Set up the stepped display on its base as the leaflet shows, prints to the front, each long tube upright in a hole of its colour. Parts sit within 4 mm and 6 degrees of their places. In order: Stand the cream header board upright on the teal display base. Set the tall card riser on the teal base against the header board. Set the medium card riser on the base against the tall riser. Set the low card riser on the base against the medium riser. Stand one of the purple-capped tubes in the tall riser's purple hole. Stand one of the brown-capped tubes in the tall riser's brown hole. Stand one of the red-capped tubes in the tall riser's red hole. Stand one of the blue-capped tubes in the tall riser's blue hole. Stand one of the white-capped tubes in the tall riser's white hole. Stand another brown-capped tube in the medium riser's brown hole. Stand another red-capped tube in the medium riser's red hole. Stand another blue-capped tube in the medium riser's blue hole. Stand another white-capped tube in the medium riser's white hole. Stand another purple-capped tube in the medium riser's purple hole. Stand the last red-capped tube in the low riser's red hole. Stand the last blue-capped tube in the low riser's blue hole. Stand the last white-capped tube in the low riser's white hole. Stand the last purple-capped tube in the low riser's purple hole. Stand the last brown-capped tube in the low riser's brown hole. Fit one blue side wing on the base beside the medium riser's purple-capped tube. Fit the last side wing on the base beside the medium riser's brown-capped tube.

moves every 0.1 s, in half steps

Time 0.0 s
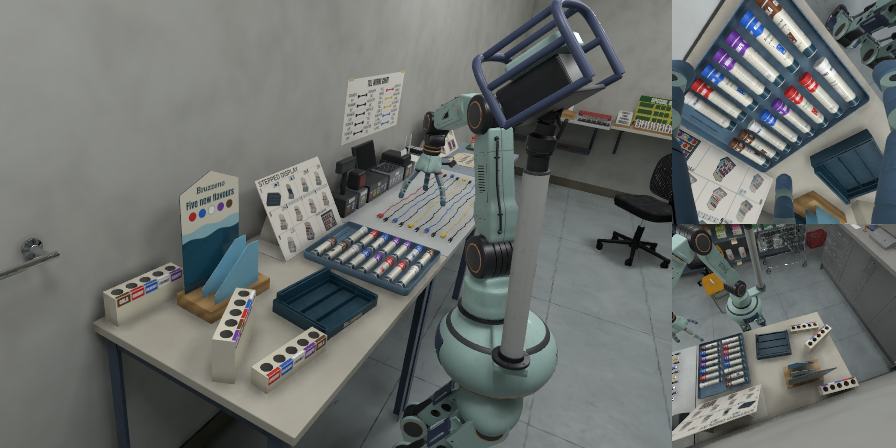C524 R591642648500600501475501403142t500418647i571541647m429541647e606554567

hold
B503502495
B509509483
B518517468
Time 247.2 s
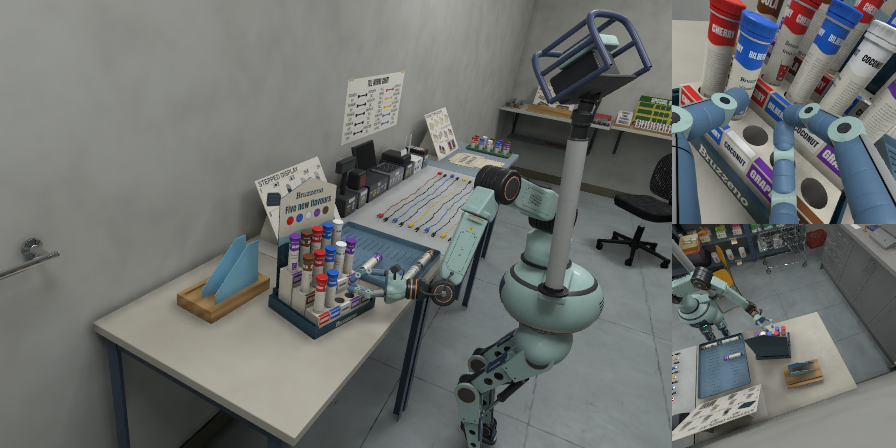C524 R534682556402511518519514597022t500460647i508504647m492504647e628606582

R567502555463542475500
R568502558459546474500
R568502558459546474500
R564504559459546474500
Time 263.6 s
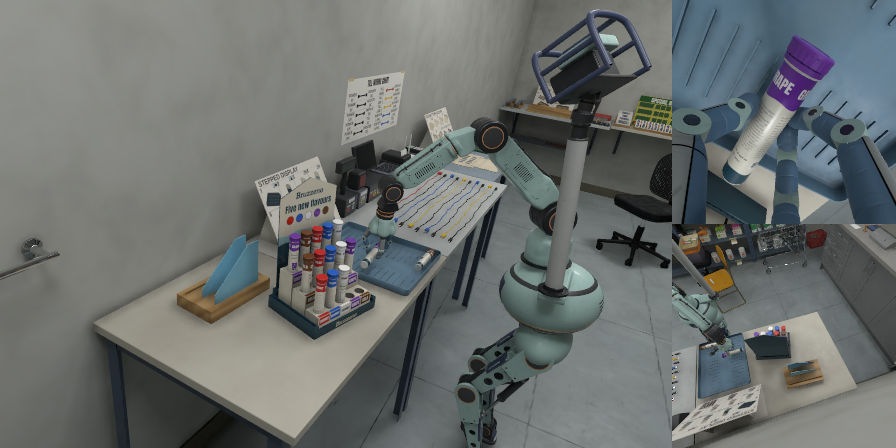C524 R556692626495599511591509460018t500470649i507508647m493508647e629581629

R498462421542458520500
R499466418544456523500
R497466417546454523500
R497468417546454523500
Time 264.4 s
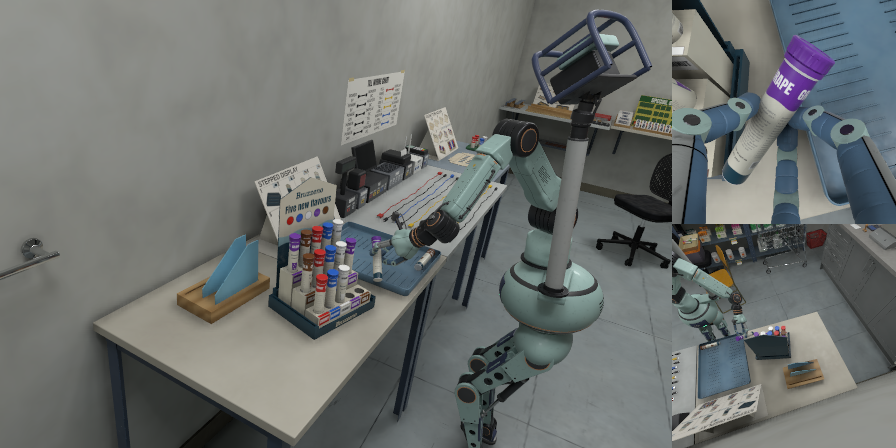C524 R554676592440565547580542543018t500471649i507508647m493508647e640576602

R484476428545456525500
R476482437545456525500
R468488445545454525500
R460496451543454525500
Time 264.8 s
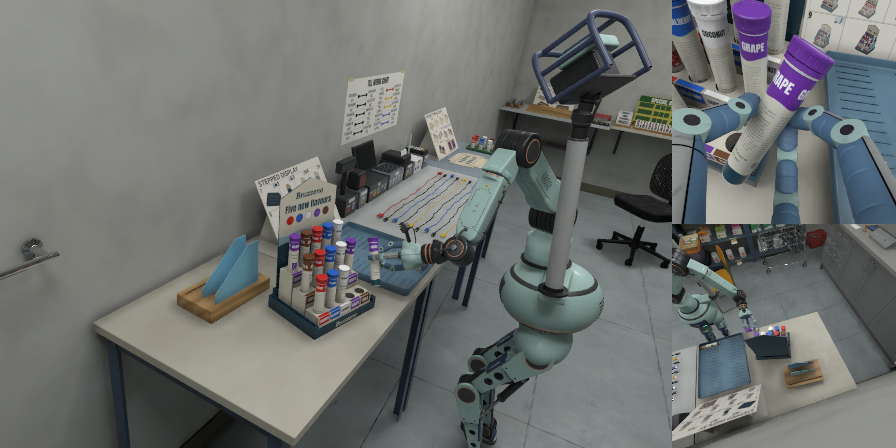C524 R549671577415535539551534579018t500471649i507508647m493508647e639582592

R453502456545454525500
R445504462545456527500
R445506472539460526500
R452508478532466520500
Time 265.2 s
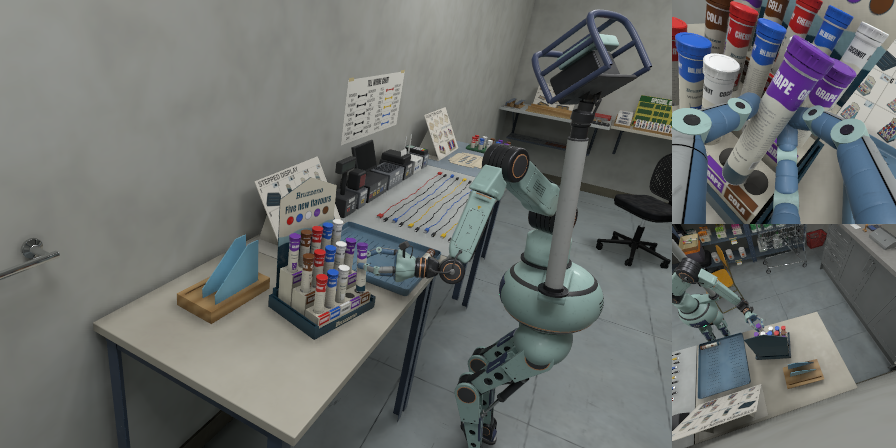C524 R538671567402507516517512598018t500470649i507508647m493508647e631593590

R466506488523476514500
R479504495516484510500
R488502499
R495500503
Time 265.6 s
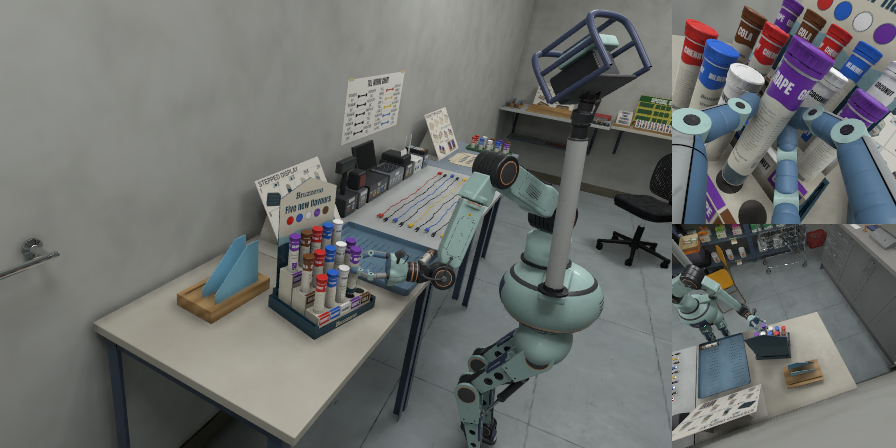C524 R532671564400498504504500600018t500470649i507508647m493508647e627598591

hold
hold
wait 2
R500502500
R500508500
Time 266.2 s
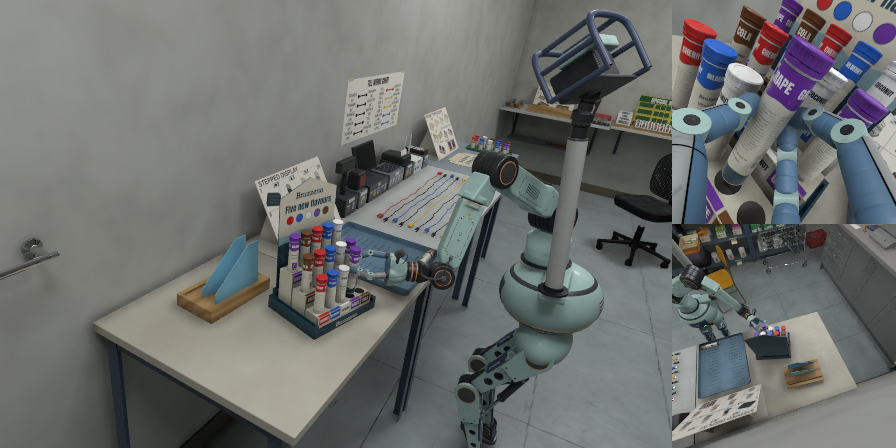C524 R532671564400498504504500600018t500470649i507508647m493508647e627598592

R500516498500500498500
R500522498
R500526498
R500530500
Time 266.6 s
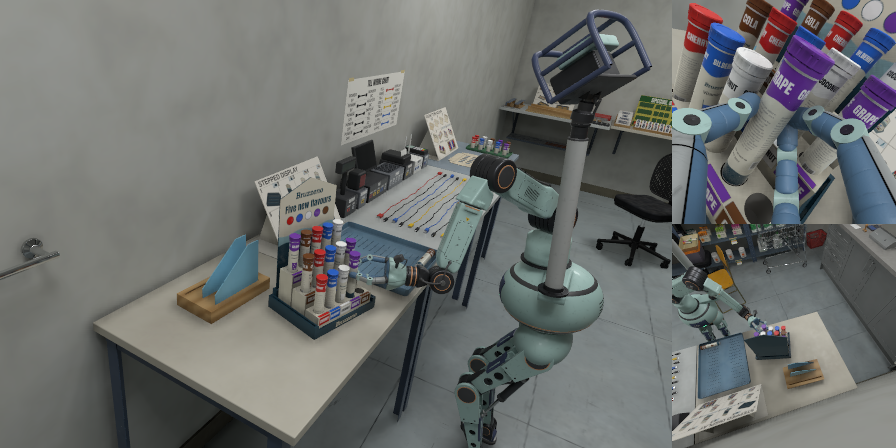C524 R532676564400499504504500600018t500470649i507508647m493508647e625601590

R501532502
R501530502
R500524502
R500512500
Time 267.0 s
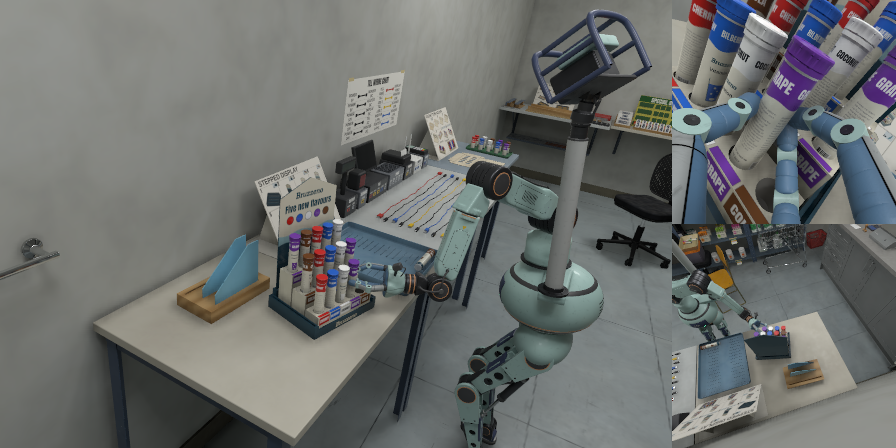C524 R532682564400499504504500600018t500470649i507508647m493508647e623606589

R502506500
hold
hold
hold
Rt500484499i500493499m501493499
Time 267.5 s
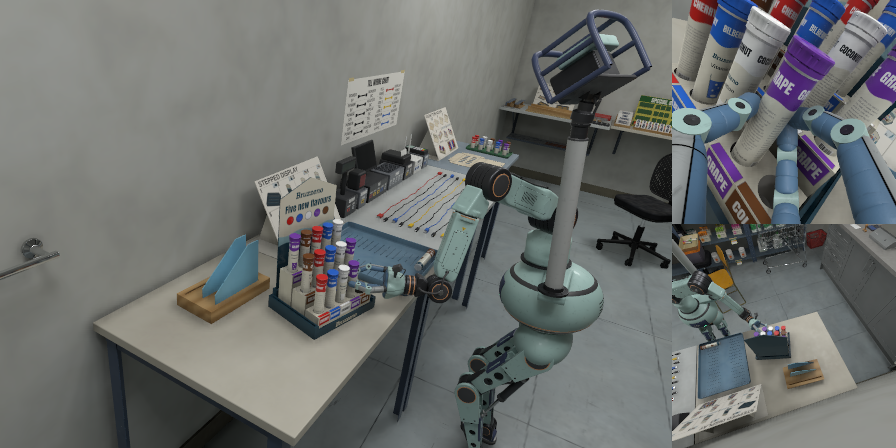C524 R533683564400499504504500600018t500470649i507508647m493508647e623606589

Rt500486498i500489498m501490498
Rt500488497i499488497m501488497
Rt500487497i499495498m501492497
Rt500492500i498502500m501497498
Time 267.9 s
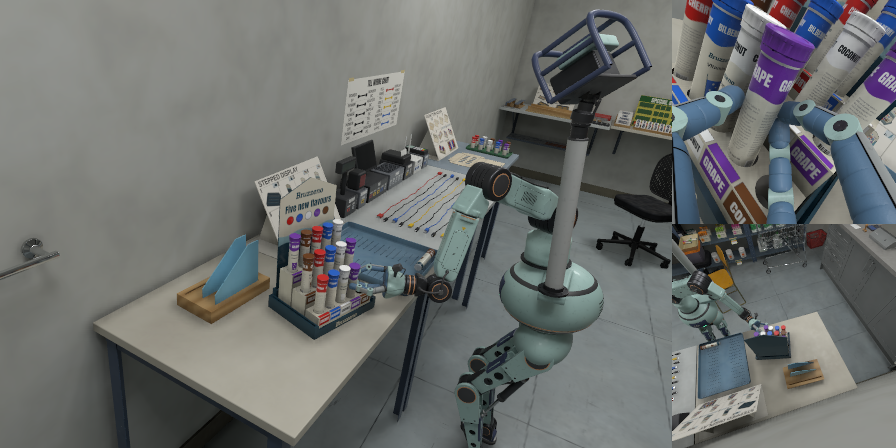C524 R533683564400499504504500600024t500455646i508497646m494498645e623606589

Rt500498501i497509500m500503499
Rt500504502i498507501m500509501
Rt500505502i499504501m499512502
Rt500505500m500506501
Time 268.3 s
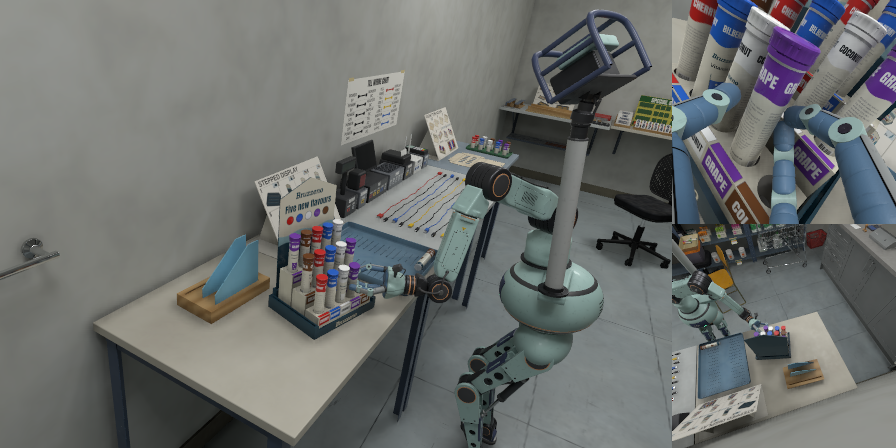C524 R533683564400499504504500600027t500453648i507505647m493506646e623606589

Rt500505500i500499500m500500501
Rt500505499m500495500
hold
Rt500502499
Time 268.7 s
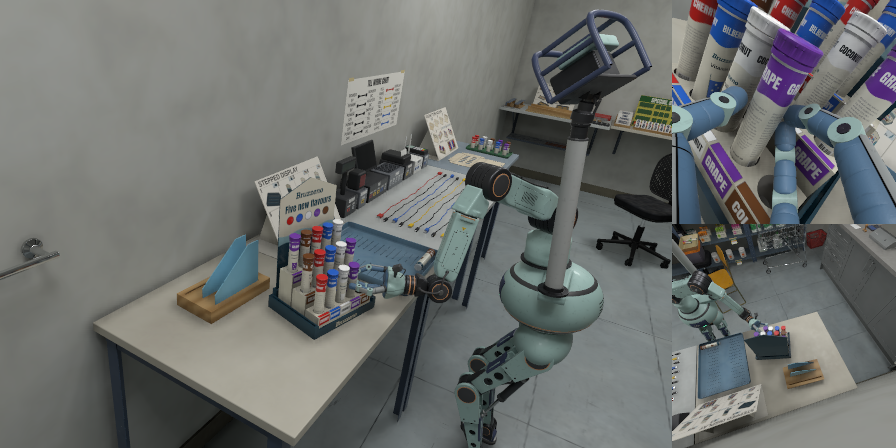C524 R533683564400499504504500600023t500459647i507504647m492505647e623606589

hold
R507500504500502498500
R519498509t500501500
R539492509497502497500
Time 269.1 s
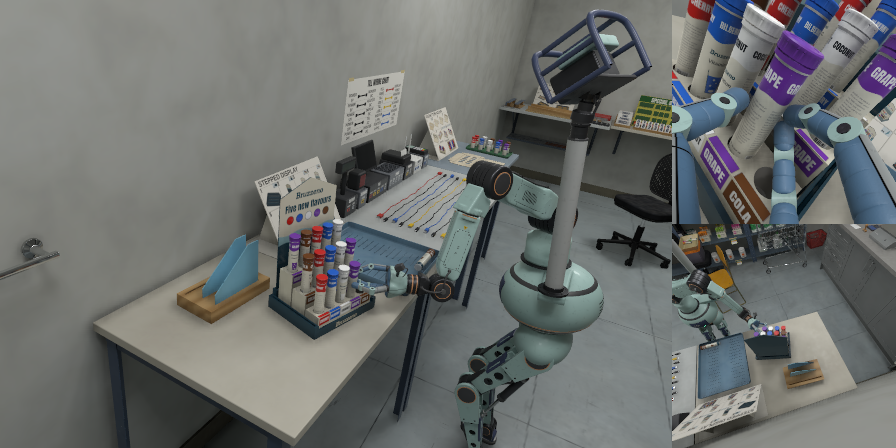C524 R536683565400500505505500600022t500460647i507504647m492504647e624605589

R559490512493508496500
R566494532481520491500
R566502551469532484500
R564506567462538479500
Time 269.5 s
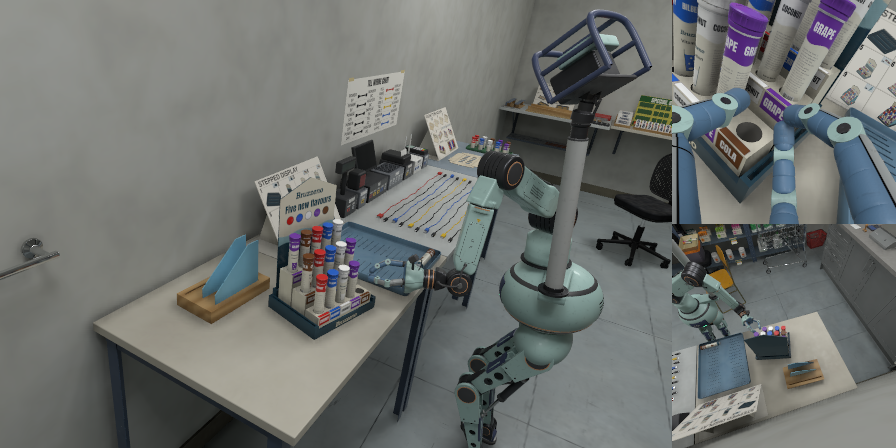C524 R550683574403512520522516596022t500461647i507504647m492504647e629597588

R565508573458544478500
R562508577456546477500
R562508577456546477500
R562508577457546475500
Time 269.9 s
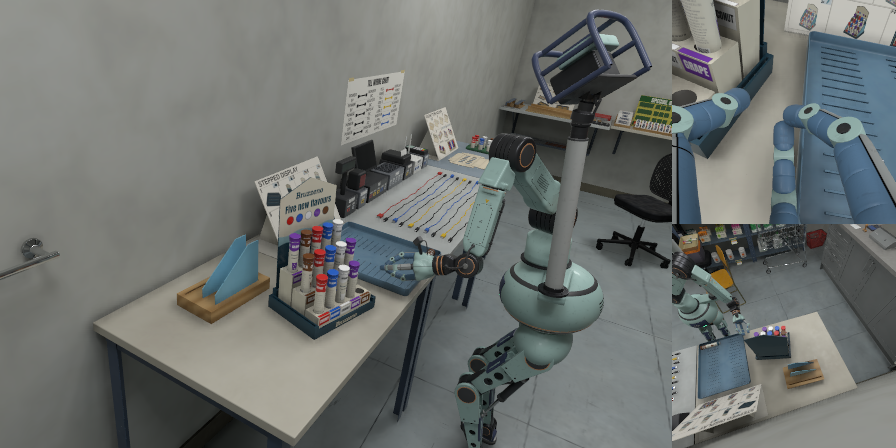C524 R563685592417538541554537575022t500461647i507504647m492504647e637584593

R561510579457546475500
R563508581457546475500
R561508579457544475500
R563510581455546475500
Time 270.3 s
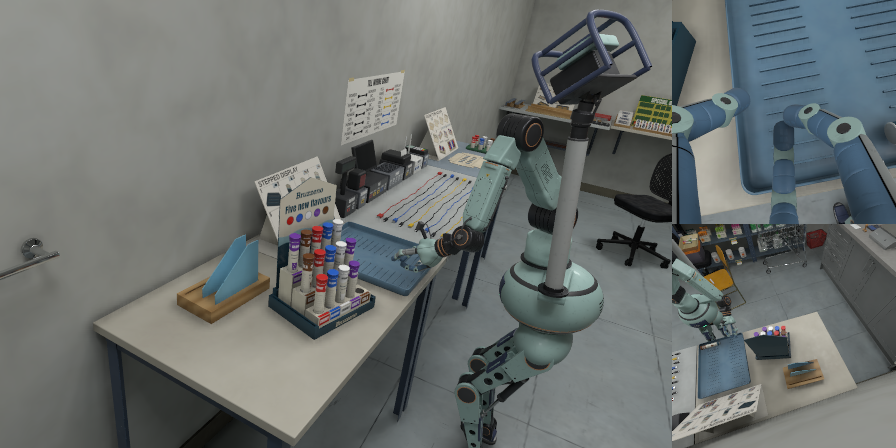C524 R577688610442566547581543539022t500461647i507504647m492504647e643572606

R561510580457546475500
R561510580457546475500
R561510580456544477500
R559508578456544477500
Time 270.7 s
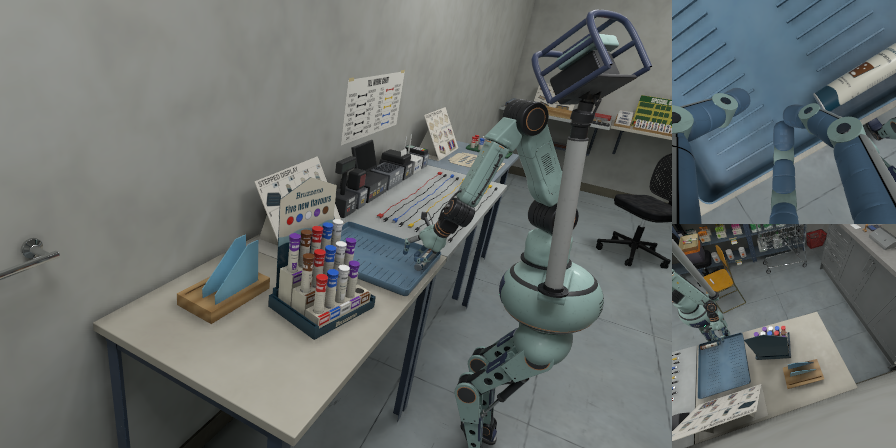C524 R591691627470588537594533497022t500461647i507504647m492504647e651563622

R559508578459544476500
R554510573460540478500
R548510565463534481500
R543508560467532482500
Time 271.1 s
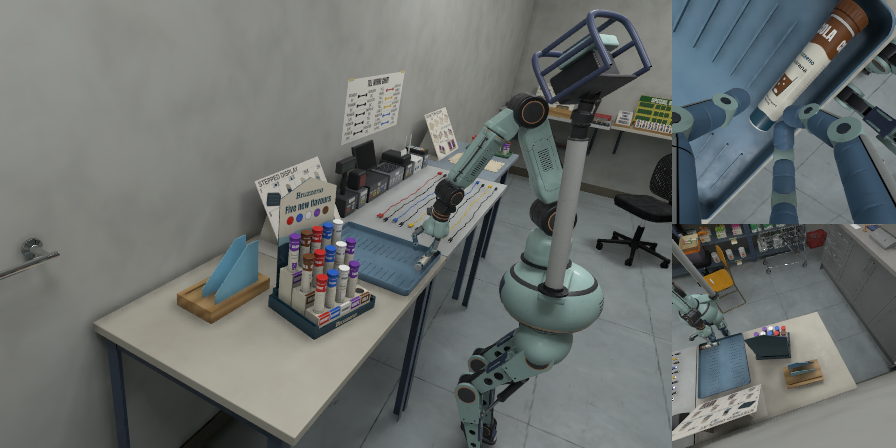C524 R603694642492599515592513463022t500461647i507504647m492504647e656560635

R539506553473528485500
R528504538480520489500
R519504523487514493500
hold
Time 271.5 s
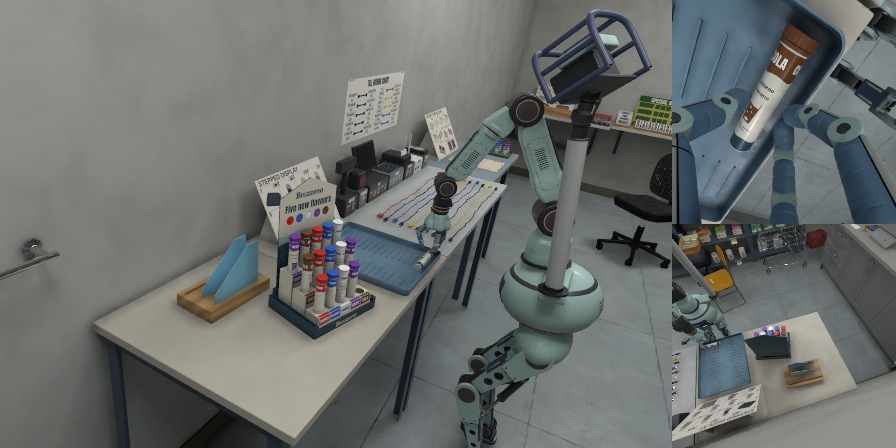C524 R609695649500600502587500450022t500461647i507504647m492504647e657560642

R504500501499502498500
hold
R500500500
hold
R500506500
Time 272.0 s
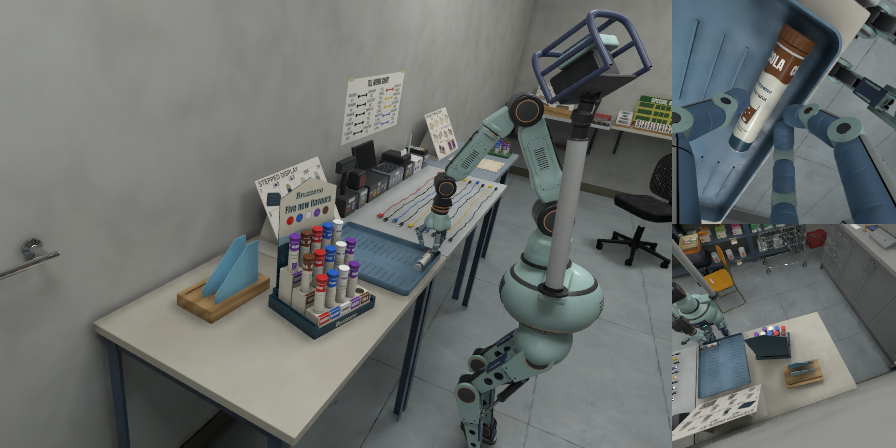C524 R609695649501600501586500450022t500461647i507504647m492504647e657560642

R500512500
R500524502500498500500
R501532502
R500536502
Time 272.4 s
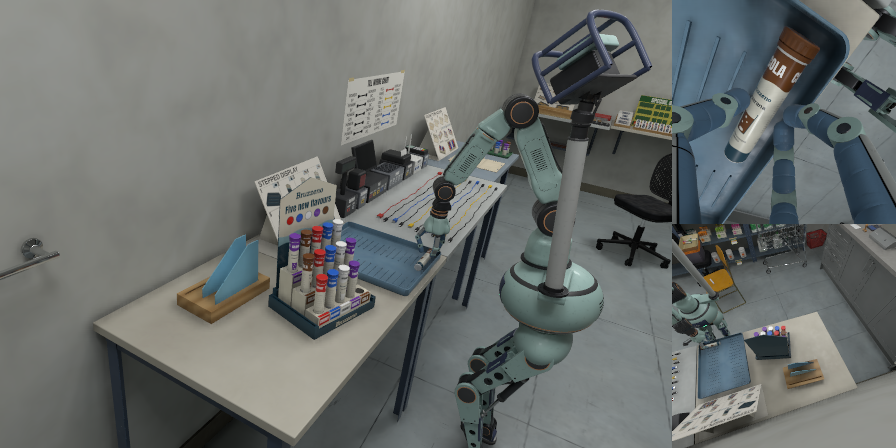C524 R609699650501600501587499450022t500461647i507504647m492504647e653563643

R500534502
R498524501
R495512503
R498506501
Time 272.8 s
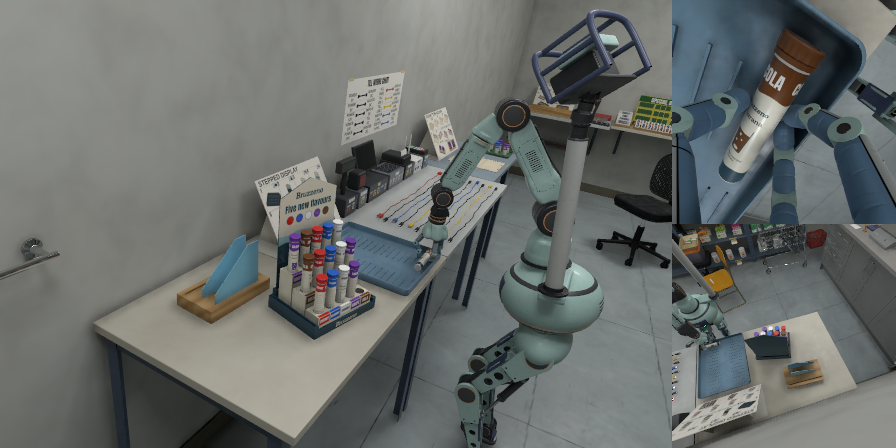C524 R608705650501600501587500451022t500461647i507504647m492504647e648566644

Ri499500499m501499499
Rm502499499
Ri499499498m503499499
Ri499500499
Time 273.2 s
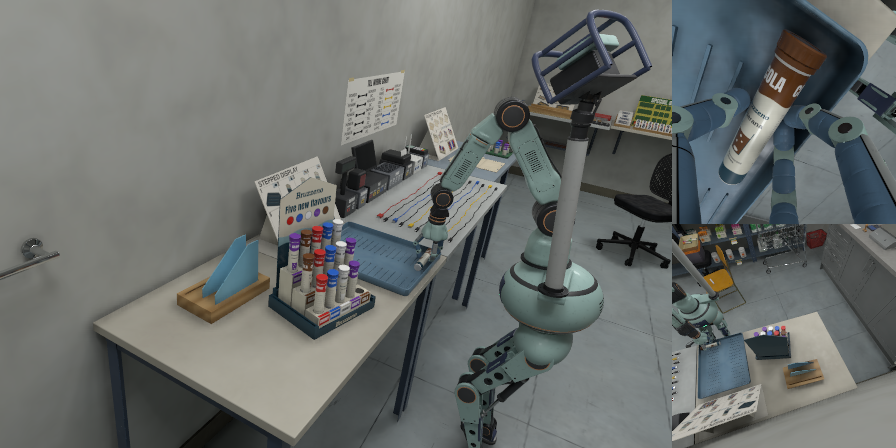C524 R608705650501600501587500450021t500461647i507504646m493504647e648566644

Rt500516500i499500500
hold
Rt500517499
Rt500520496i498497500m502497499
